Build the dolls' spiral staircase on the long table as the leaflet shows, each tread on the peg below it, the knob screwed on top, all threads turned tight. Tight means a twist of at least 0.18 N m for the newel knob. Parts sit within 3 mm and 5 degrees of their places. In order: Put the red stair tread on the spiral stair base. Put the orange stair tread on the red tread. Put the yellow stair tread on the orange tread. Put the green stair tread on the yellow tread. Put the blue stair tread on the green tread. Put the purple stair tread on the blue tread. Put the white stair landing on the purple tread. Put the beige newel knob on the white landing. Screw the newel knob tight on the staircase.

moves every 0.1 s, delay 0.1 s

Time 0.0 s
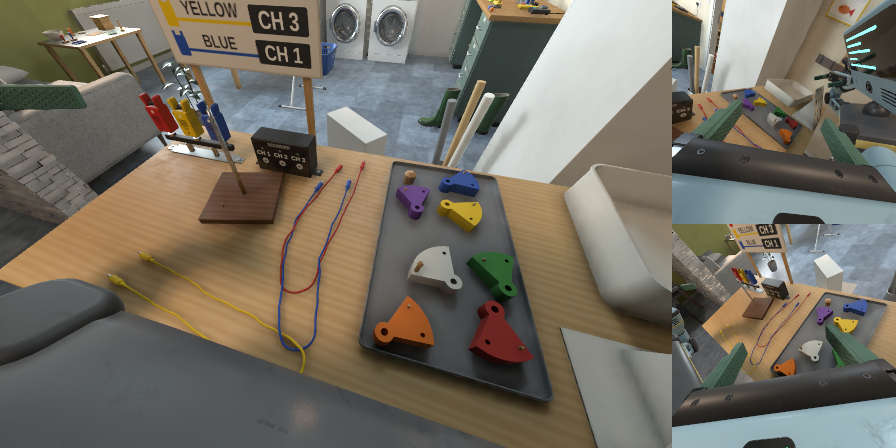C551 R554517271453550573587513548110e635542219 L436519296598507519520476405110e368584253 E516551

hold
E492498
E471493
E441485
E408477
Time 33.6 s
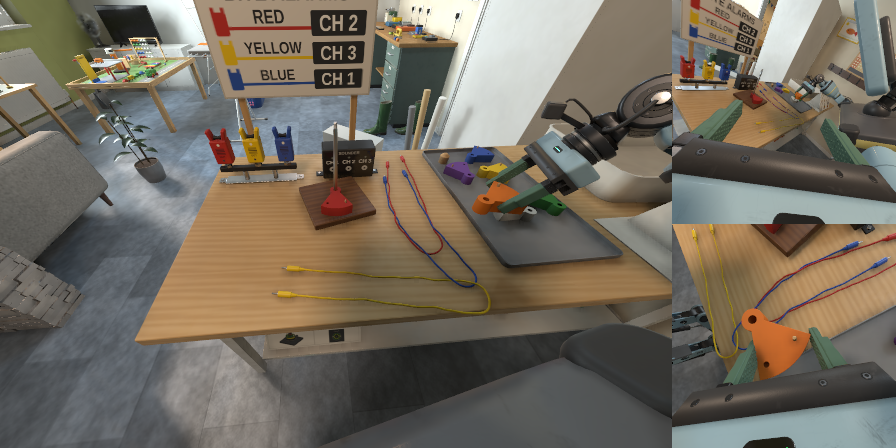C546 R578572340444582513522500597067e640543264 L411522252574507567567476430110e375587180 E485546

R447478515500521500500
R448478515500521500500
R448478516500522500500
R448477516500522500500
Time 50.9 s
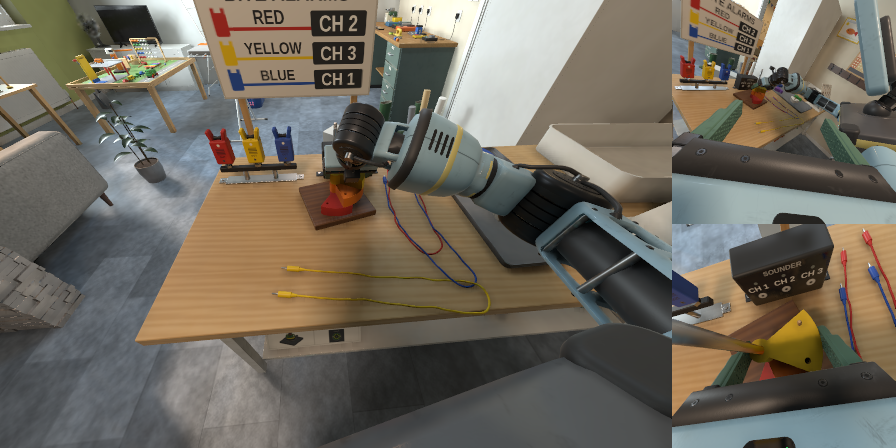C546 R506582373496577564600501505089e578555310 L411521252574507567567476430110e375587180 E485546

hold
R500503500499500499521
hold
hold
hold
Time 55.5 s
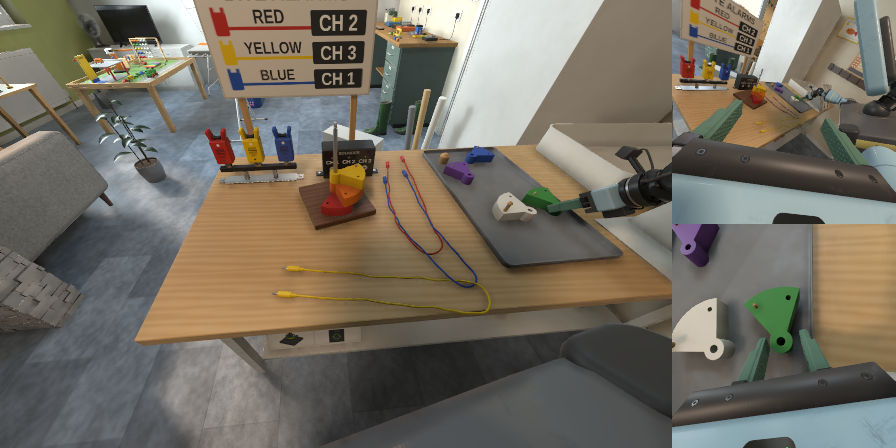C546 R646599360482580557595500531043e644540254 L411521252574507567567476430110e375586180 E485546

R500502500
hold
R500500500500500500460
R500500500500500500460
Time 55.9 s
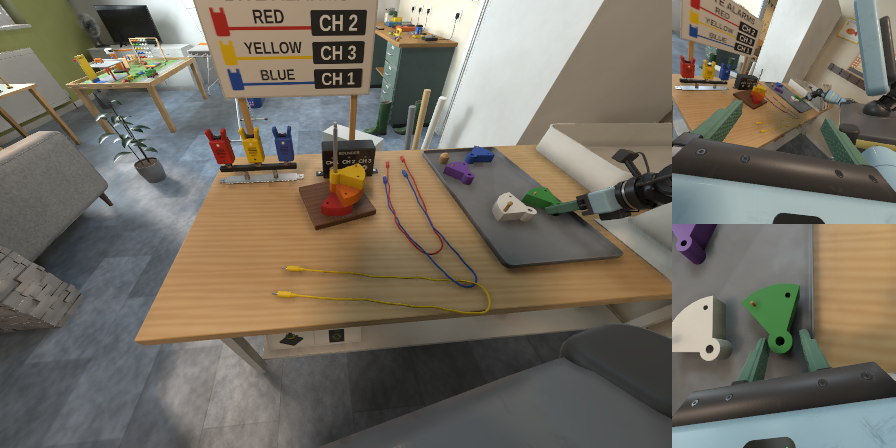C546 R646601360482580557595500531043e644540254 L411521252574507567567476430110e375586180 E485546

R500500500500500500463
hold
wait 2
R500492500
R499483500
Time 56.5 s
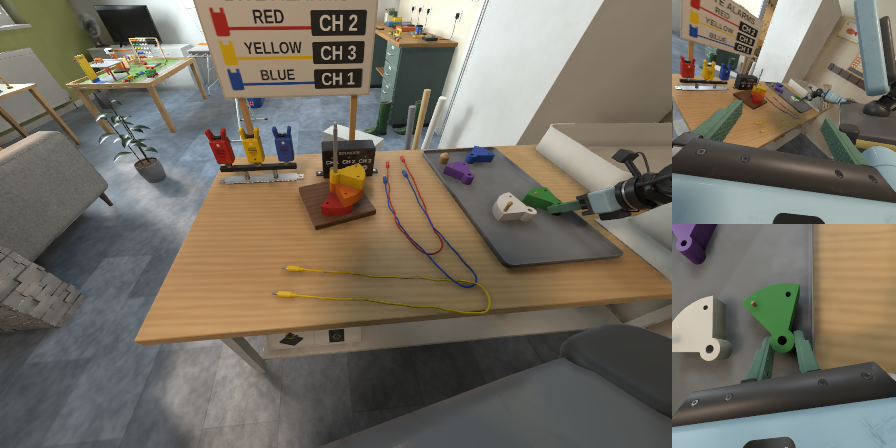C546 R646601360482580557595500531028e644540254 L411521252574507567567476430110e375586180 E485546

R498471500500501500500
R494462501
R483461502500504500500
R469467503500507500500
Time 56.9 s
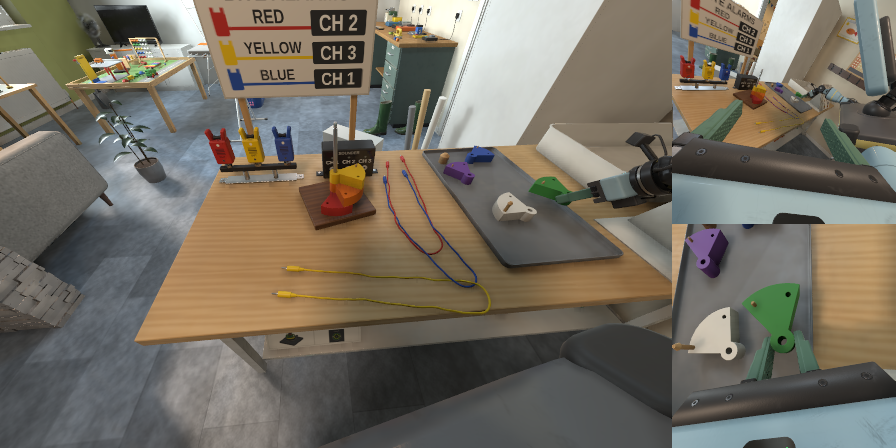C546 R645589360482580557595500530028e644538253 L411521252574507567567476430110e375586180 E485546

R455474505500510500500
R446479506500512500500
R441481507500513501500
R441481507500513501500
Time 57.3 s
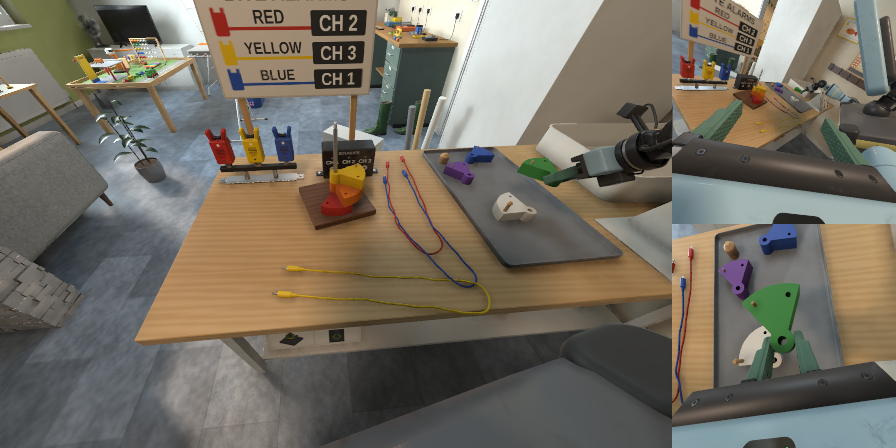C546 R627577362491580559599499517028e644537254 L411521252574507567567476430110e375586180 E485546

R442482507500513500500e487512534
R441482507500513500500e482510541
R441482507500514500500
R441481507500514500500
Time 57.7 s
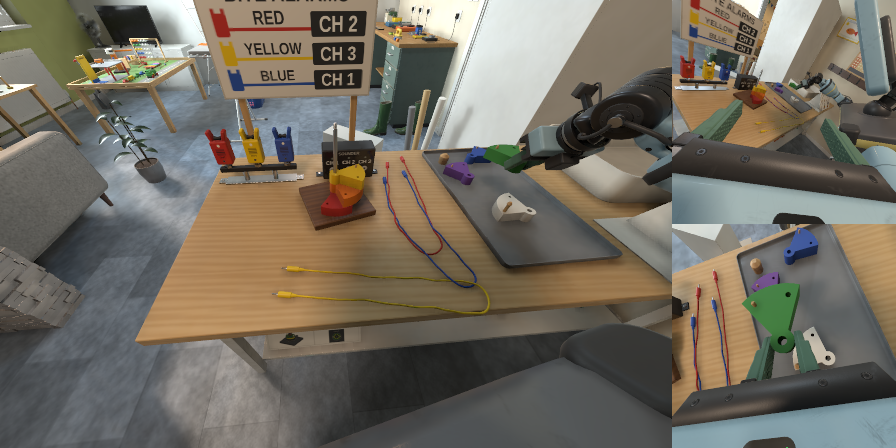C546 R601569365502580560600500497028e638542267 L411521252574507567567476430110e375587180 E485546

R441482506500513500500
R441482506500513500500
R441482506500513500500
R440482506500513500500e446492543
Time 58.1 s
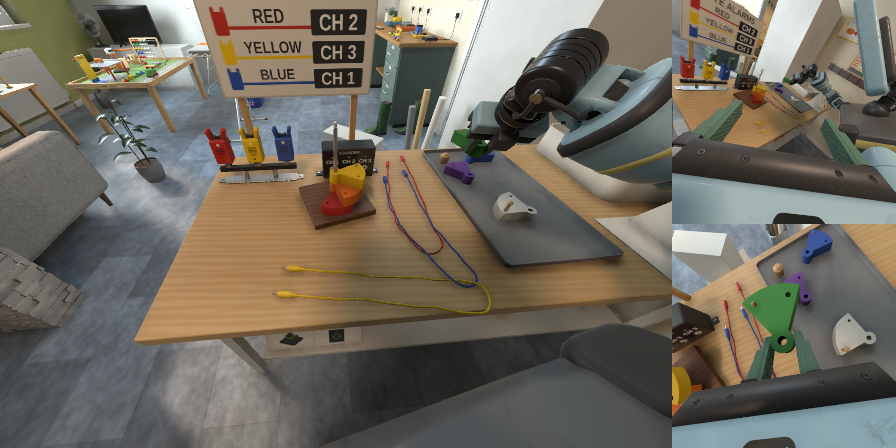C546 R576561368514580558597500477028e622545289 L411521252574507567567476430110e374586180 E485546

R441482506500513500500e444480537
R440482506500513500500e444467530
R440482505500513500500e443458523
R441481505500512500500e441454514
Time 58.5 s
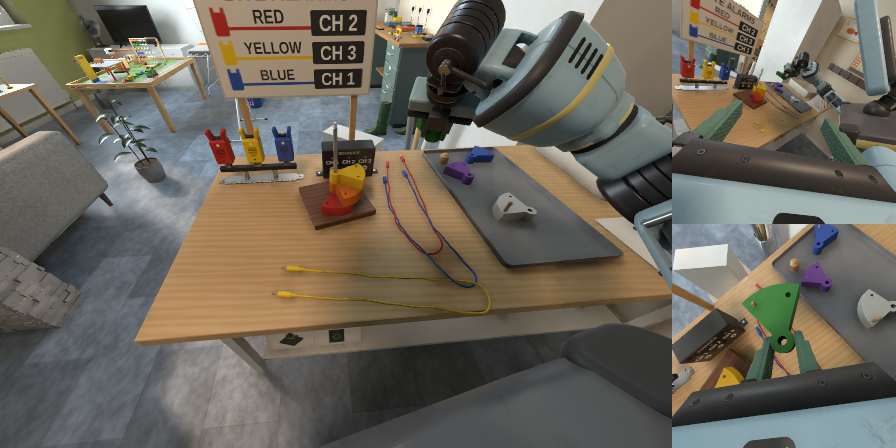C546 R549553371525580554591500458028e598536305 L411521252574507567567476430110e374586180 E485546

R441481505500512500500e435455508
R443482505500513500500e431457500
R446483505501512501500e431464494
R451484504501510501500e433479491
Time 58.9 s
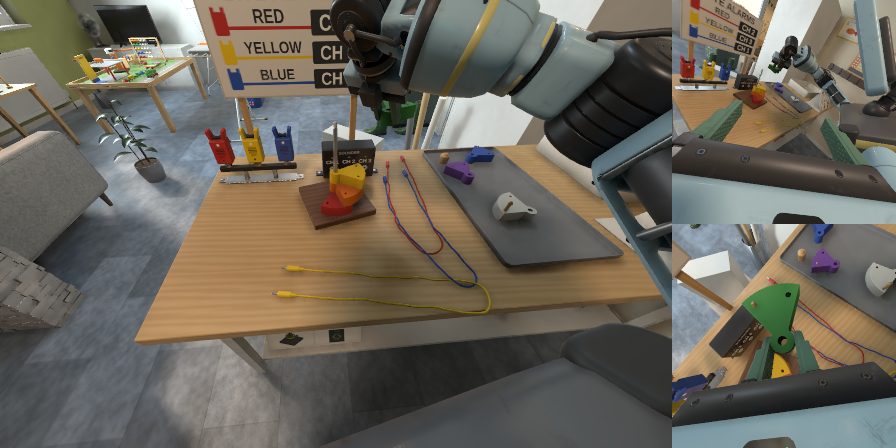C546 R524545373536580547580499440028e570517309 L411521252574507567567476430110e374586180 E485546

R461488503500508500500
R472491503500506500500
R484496502
hold
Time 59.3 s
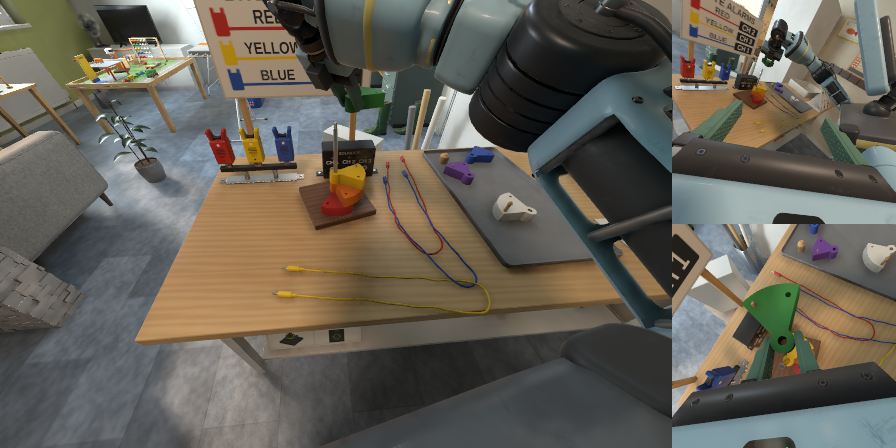C546 R507539375542580542572500430028e544512305 L411521252574507567567476430110e375586180 E485546

hold
hold
hold
hold
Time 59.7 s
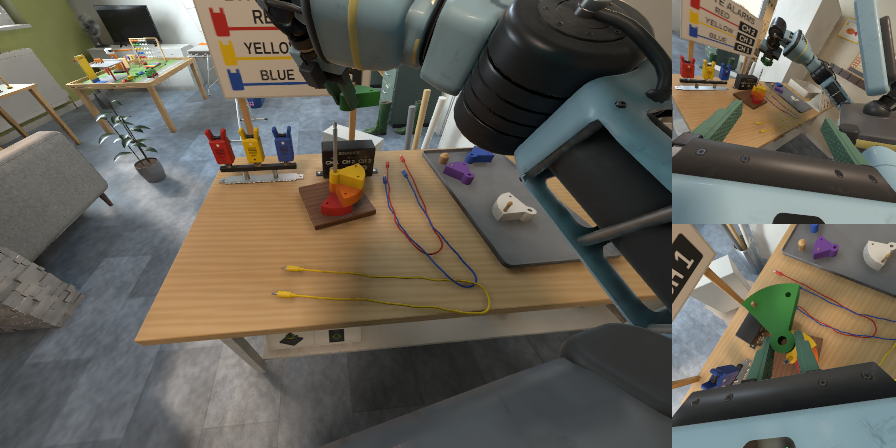C546 R505539375542580543572500430028e542512305 L411521252574507567567476430110e375586180 E485546

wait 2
R497501498500501500500
R493503496501502500500
R488505493501502499500
R487507492501503499500
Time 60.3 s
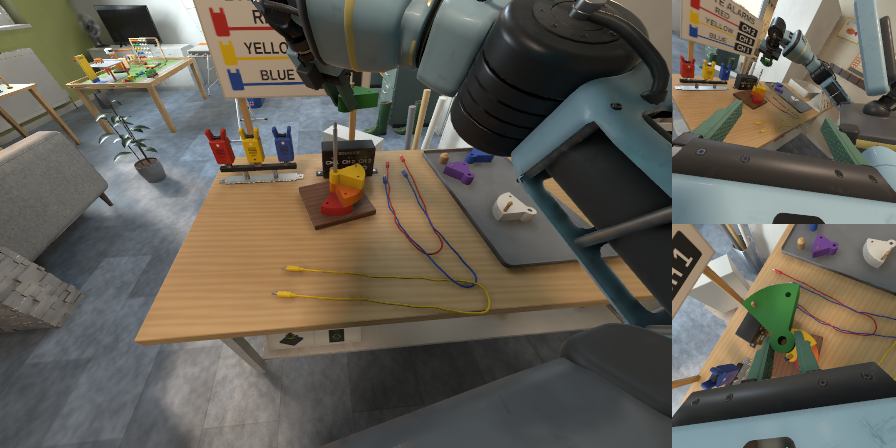C546 R504540374542580542571500429028e540512304 L411521252574507567567476430110e375586180 E485546

R490508493
R494509496
R498509498
R499508500
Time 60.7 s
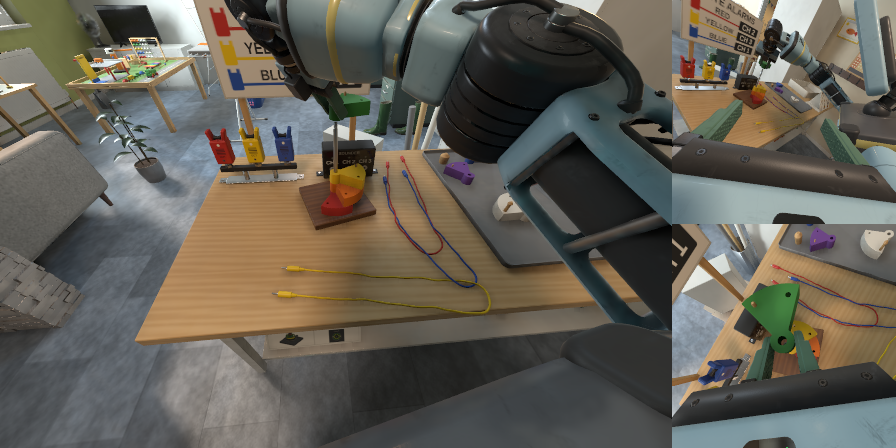C546 R500543371544580542569501427028e537514304 L411521252574507567567476430110e375586180 E485546

R500506500
R500504500
hold
hold
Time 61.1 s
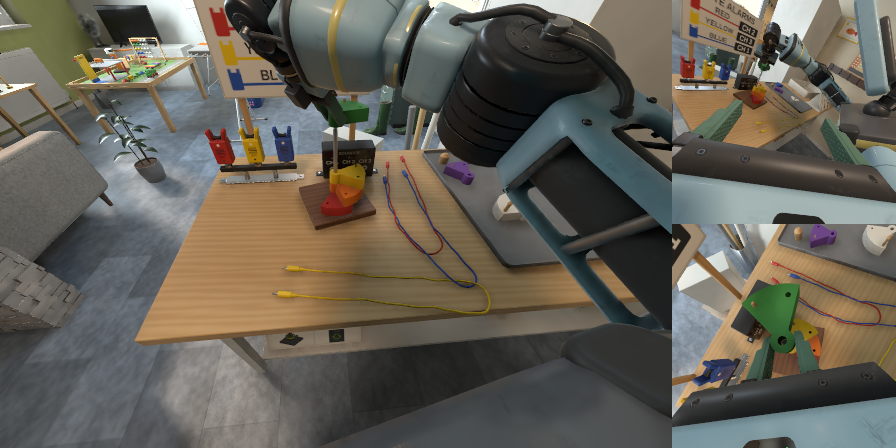C546 R500546371544580542569501427028e538515305 L411521252574507567567476430110e375586180 E485546

hold
R500502500
R500506500
R500514500
R500521500
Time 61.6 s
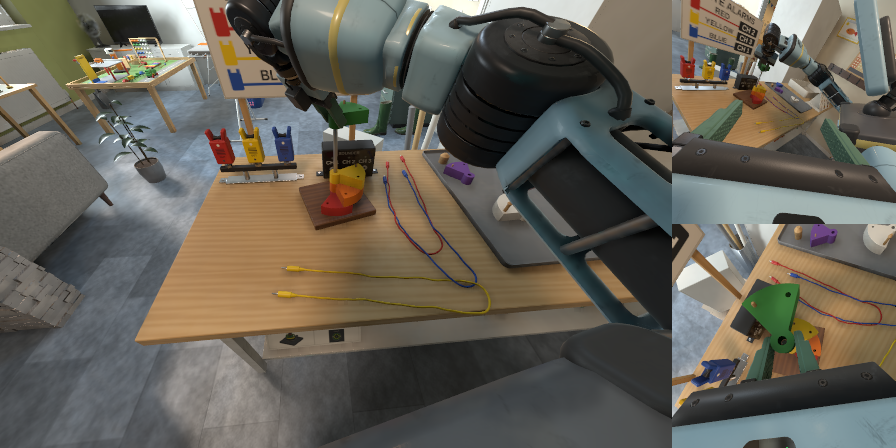C546 R500547371544580542569501427028e538516305 L411521252574507567567476430110e375586180 E485546

R500529500
R500534500
R501535500
R501534500500501500500
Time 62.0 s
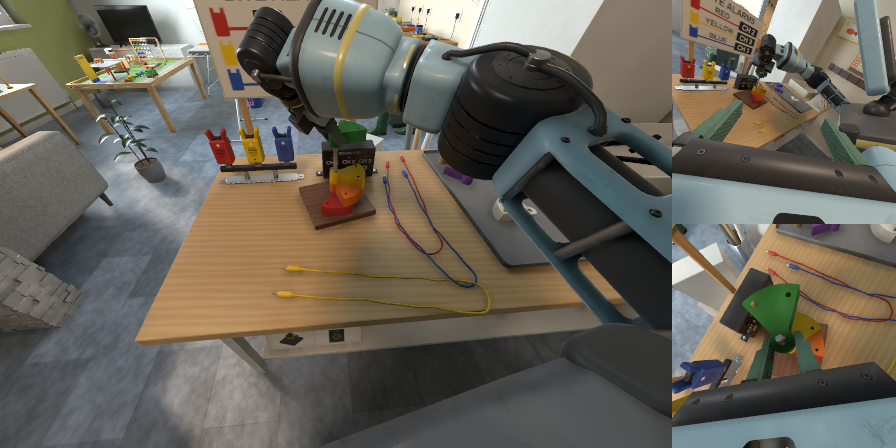C546 R499559371544580542569501427028e541521307 L411521252574507567567476430110e375586180 E485546

R500529500
R500523501
R500516500
R501511500500501500500
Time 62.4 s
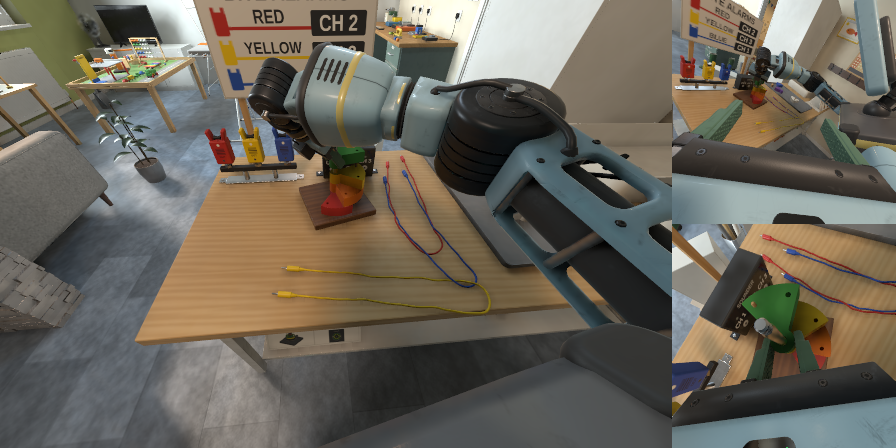C546 R499572371544580541568500427028e542528309 L411521252574507567567476430110e375586180 E485546

R500507500
R500504501501501500500
hold
R501502500500501499500
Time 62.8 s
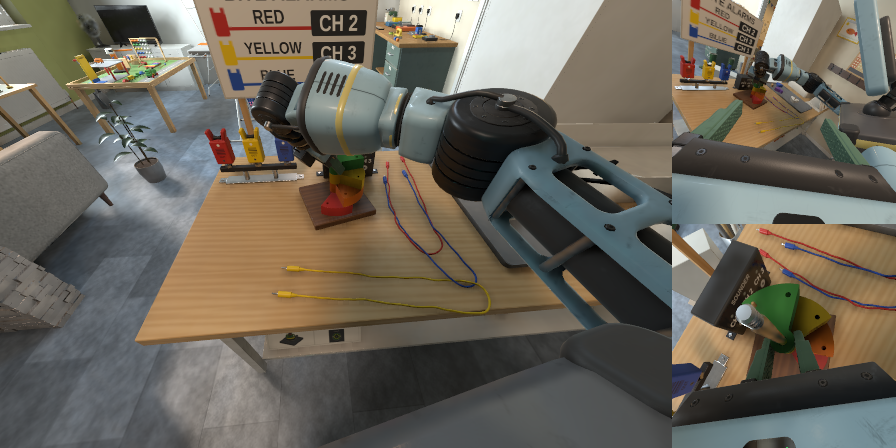C546 R499575371544580541567501426028e542530309 L411521252574507567567476430110e375587180 E485546

hold
hold
R501502500500500500515
hold
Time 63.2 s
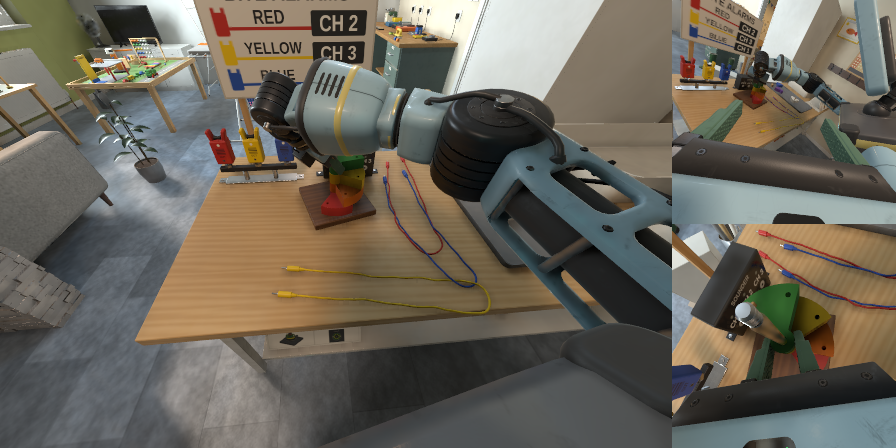C546 R499575371545579541567501425028e541530309 L411521252574507567567476430110e375586180 E485546

hold
hold
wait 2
R496495497
R491489492500500500507
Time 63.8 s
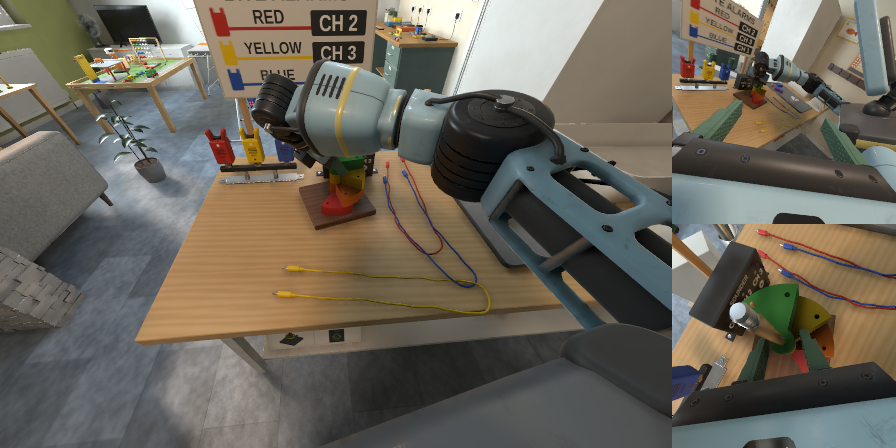C546 R500576371545579541567501425043e541530309 L411521252574507567567476430110e375586180 E485546

R488481484500499500500
R489477476500499500535
R499478468500498500500e516475499
R513484464500496500540e529466500
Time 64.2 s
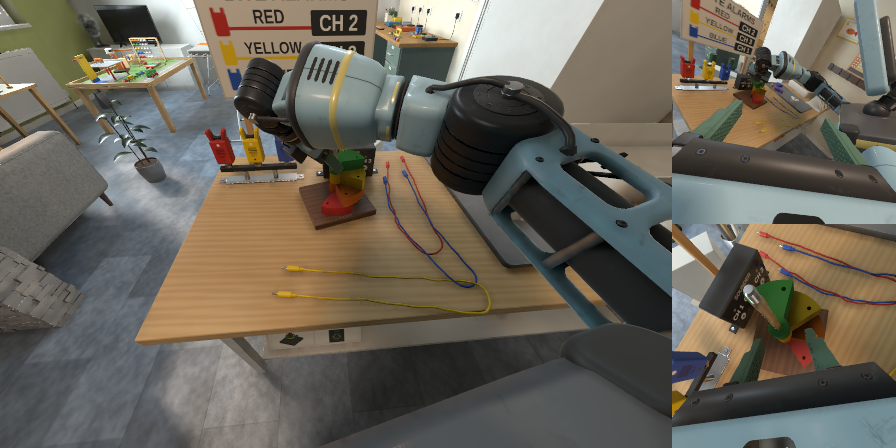C546 R495568365544579542567501426064e541526308 L411521252574507567567476430110e375586180 E485546

R530489467500494499529e545463498
R543494473499492500517e554471498
R553498486499490500500
R557500499499489500500
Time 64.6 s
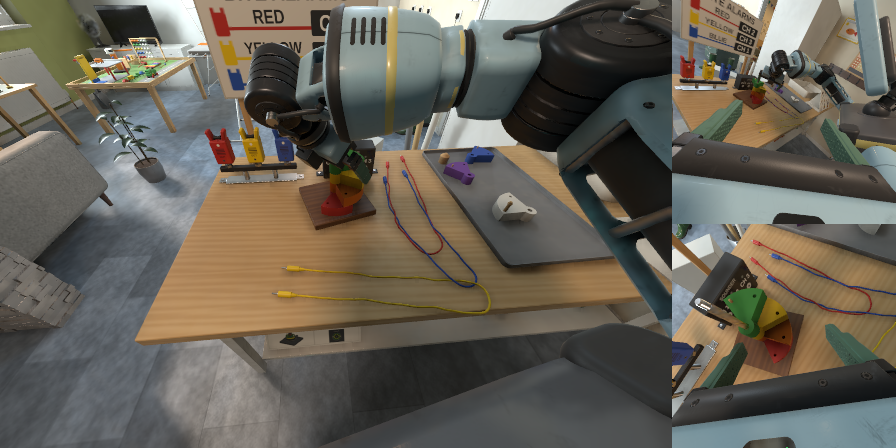C546 R506563351541579546574501433110e559512308 L411521252574507567567476429110e375586180 E485546

R560501505499488499500
R561501507500488499500
R561500507500487500500e569507479
R561500508500487500500e567510473
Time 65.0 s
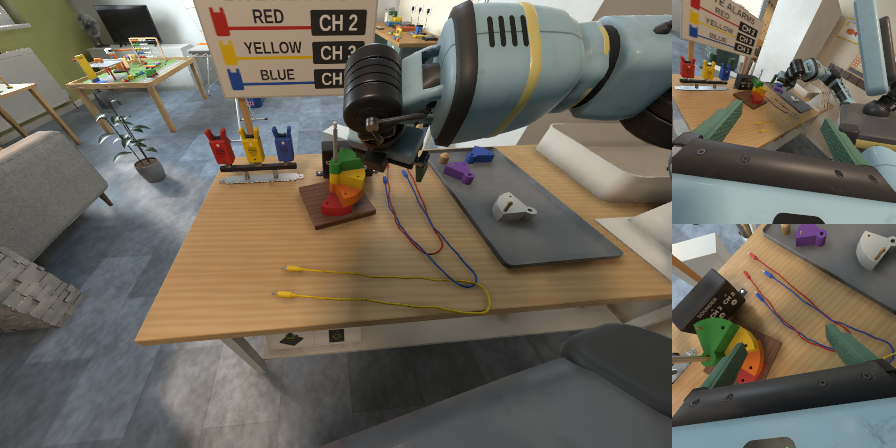C546 R532563352532579553585501447110e589512304 L411521252574507567567476430110e375587180 E485546

R560500508500488500500e563513468
R559501507500487500500e559525466
R560500507500487500500e556532462
R561500507500487500500e549529458
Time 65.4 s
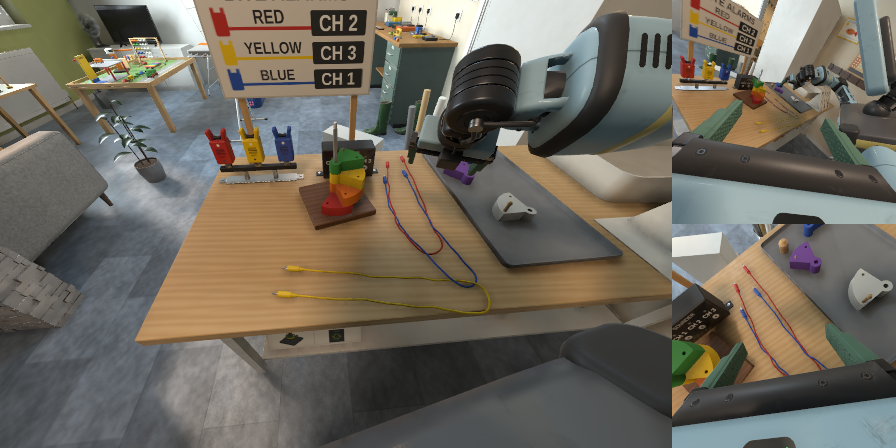C546 R558563355521579558594501465110e617519290 L411521252574507567567476429110e375587180 E485546

R560500507501487500500e541528457
R558500508501488499500e533527460
R554504515501489499500
R546509523501490500500
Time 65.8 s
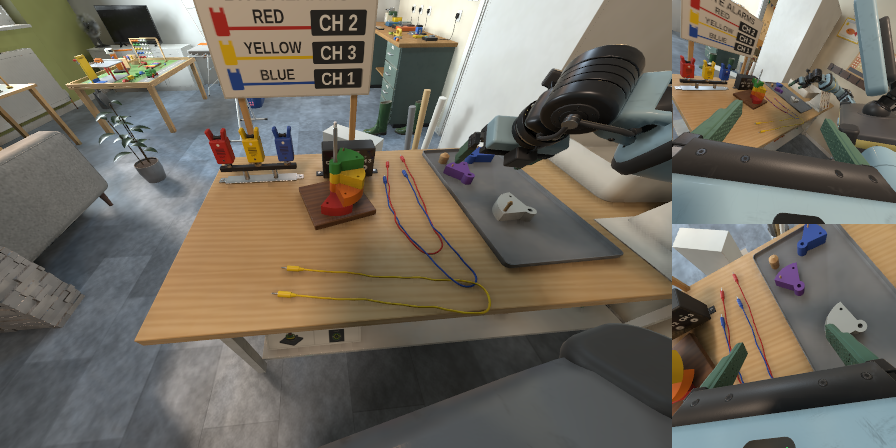C546 R584563358510578561599500484110e635531272 L411521252574507567567476429110e375586180 E485546

R534516532500491500500
R524519538500493500500
R514517534501496500500
R508512524501498500500
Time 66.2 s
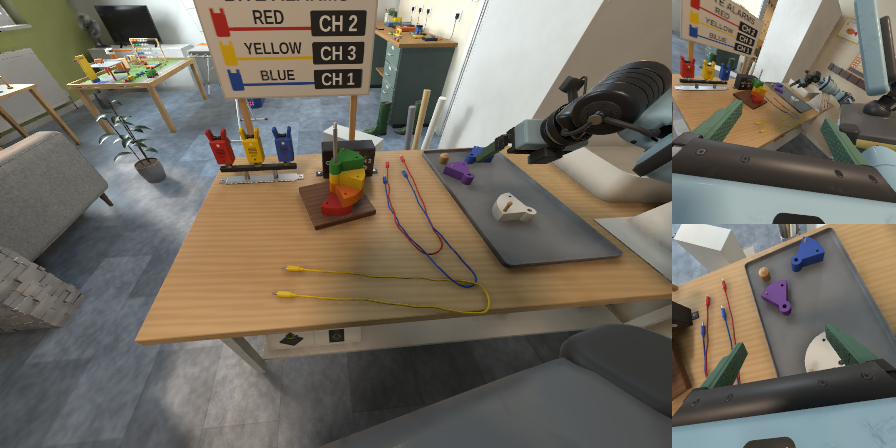C546 R600569371501578562600501497110e637535270 L411521252574507567567476430110e375587180 E485546

R503505512
R500501504
hold
hold
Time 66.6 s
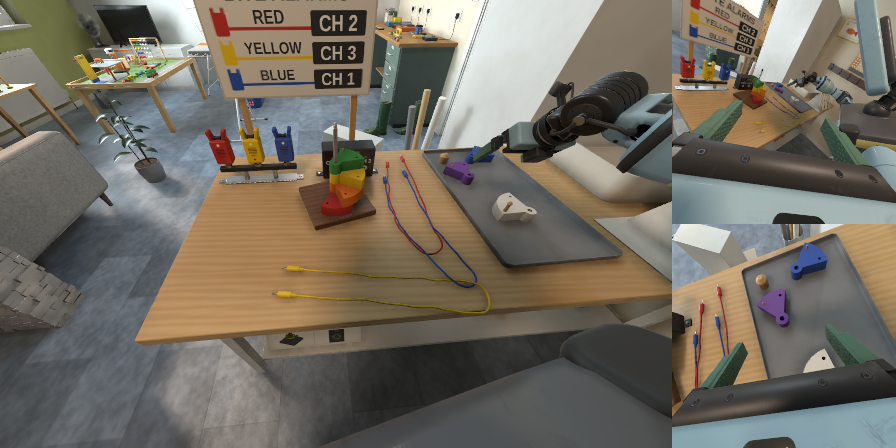C546 R603572377500578563600501499110e635535273 L411521252574507567567476430110e375587180 E485546

B503499500
B511494500
B524487500
B536481500
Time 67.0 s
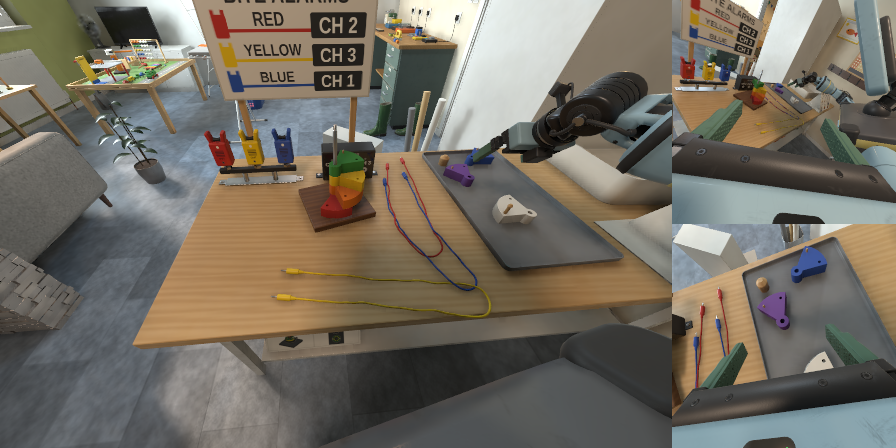C545 R603572378500577563600500499110e635535273 L411521252574506567567476429110e375587180 E485546

B546476500
B551474500
B552473501
B549475501
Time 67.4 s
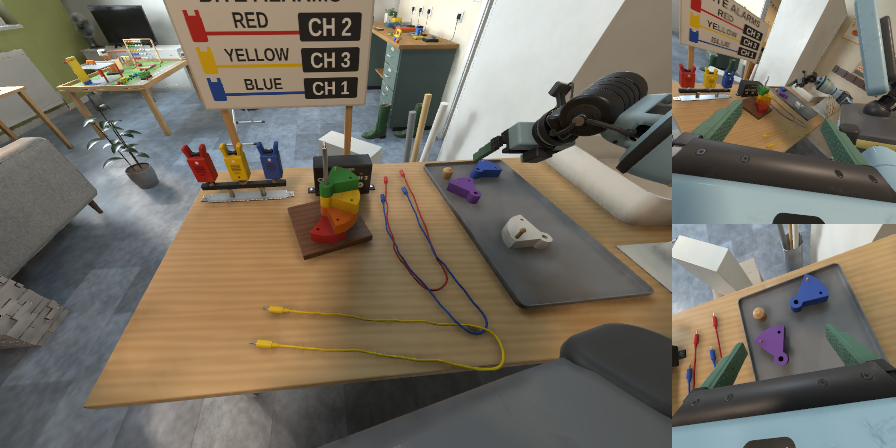C546 R603572377500578563600500499110e634535270 L411521252574507567567476430110e374587177 E485546

B541478500
B531484500
B519490500
hold
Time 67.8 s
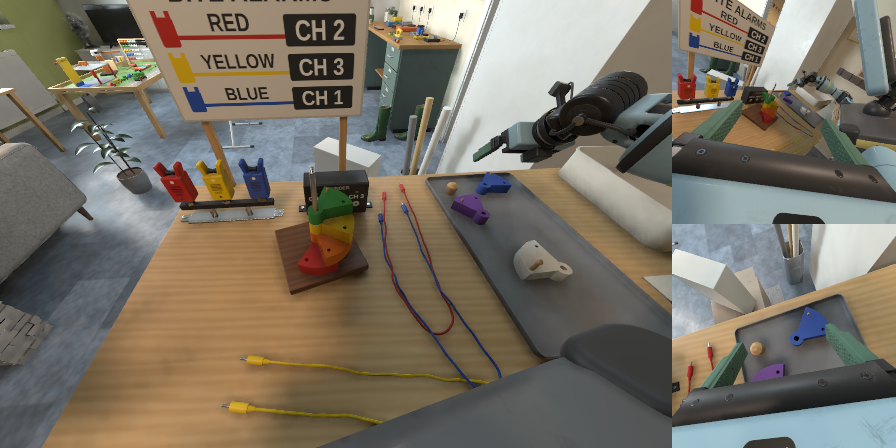C546 R603573377500578563600501499110e635535271 L411521252574507567567476430110e374586178 E485546

hold
hold
R500500500
hold
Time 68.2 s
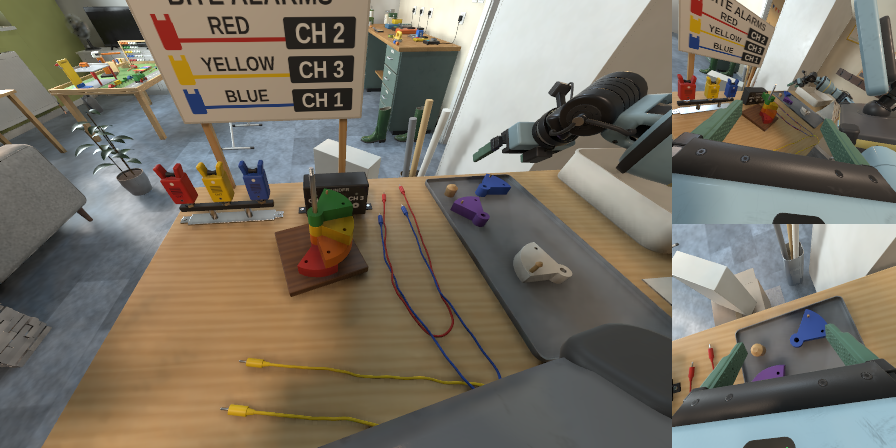C546 R603572377500578563600500499110e635535273 L411521252574507567567476429110e375587180 E485546

hold
hold
R505505501500499500500
R511513503500497500500
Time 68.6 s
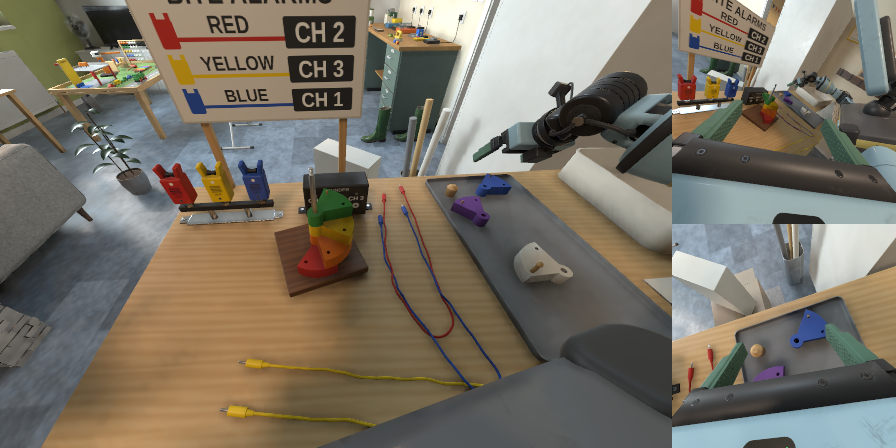C546 R603573378500578563600500499110e635535273 L411521252574507567567476430110e375587180 E485546

R520520504500496500500
R524523505500495500500
R522520505501495500500
R515513504501496500500
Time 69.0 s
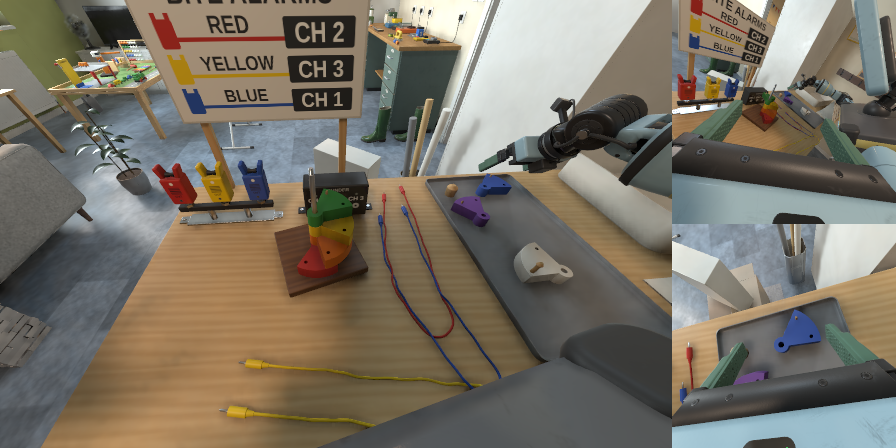C546 R611581379496578563600500506110e636537271 L411521252574507567567476430110e375587180 E485546

R508506502
hold
hold
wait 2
R500505501
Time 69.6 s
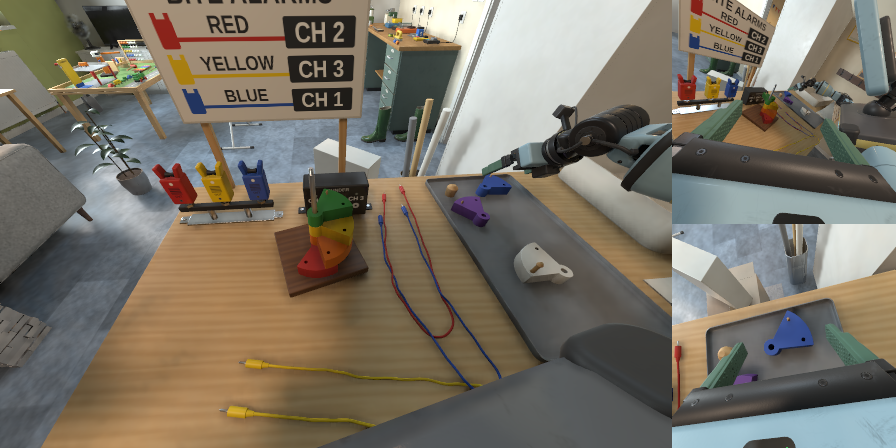C546 R614584380495577563600500508110e637538271 L411521252574507567567476430110e375587180 E485546

R500512502
R499520504
R499526505
R499526504
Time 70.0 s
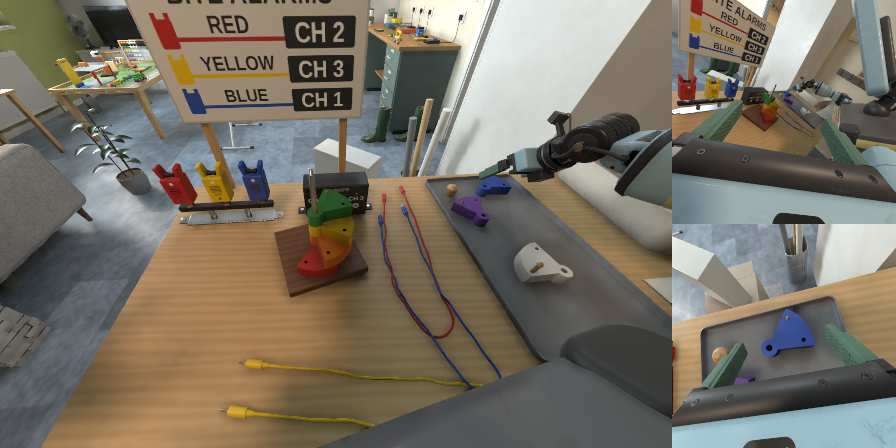C546 R614589381495577563600500508110e636539272 L411521252574507567567476430110e375587180 E485546

R499524502
R499517500
R500511500
hold
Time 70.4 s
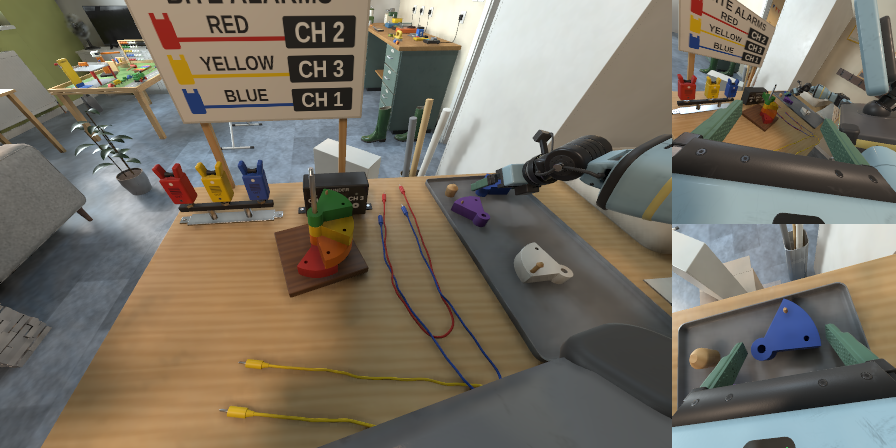C546 R614599382495577563600500508110e635541274 L411521252574507567567476430110e375587180 E485546

hold
R500500500500500500460
R500500500500500500460
R500500500500500500460
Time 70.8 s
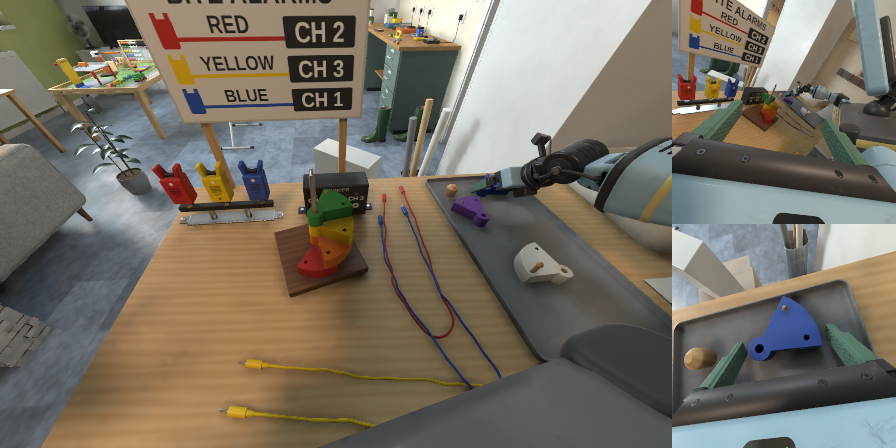C546 R614600382495577563600500508109e635541274 L411521252574507567567476430110e375587180 E485546

R500500500500500500460
R500500500500500500490
R500500500500500500490
R500500500500500500490
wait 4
R500493500
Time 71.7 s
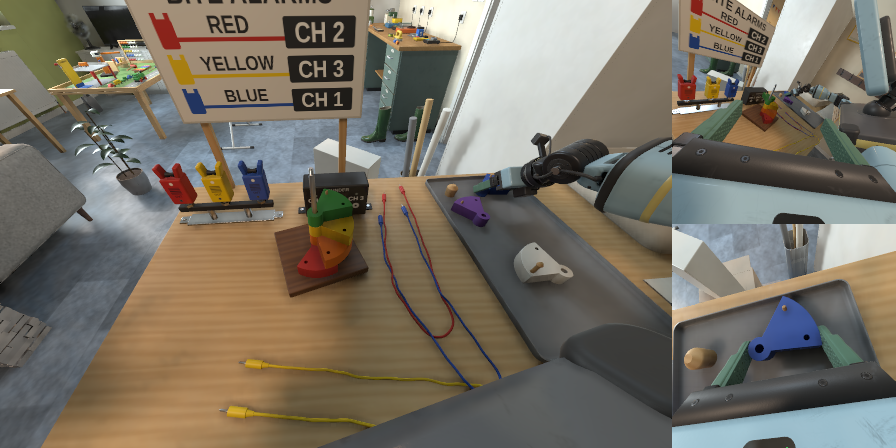C546 R614600382495577563600500508089e635541274 L411521252574507567567476430110e375587180 E485546

R500483500
R498470499500499500500
R495459498
R487454495500497500500e502488496 Le500500499
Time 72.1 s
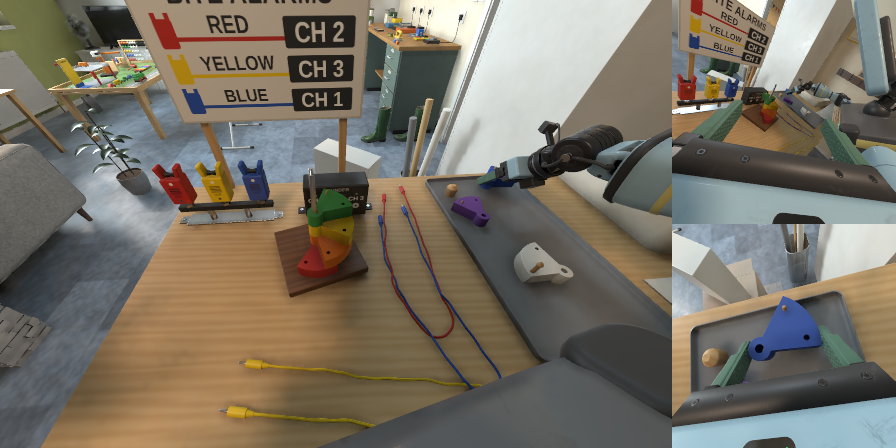C546 R613591382494577563600500509089e635540273 L411521252574507567567476430110e375587180 E485546

R477453491500494500500
R466454487500491500500
R459455484499490500500
R456456483500489500500
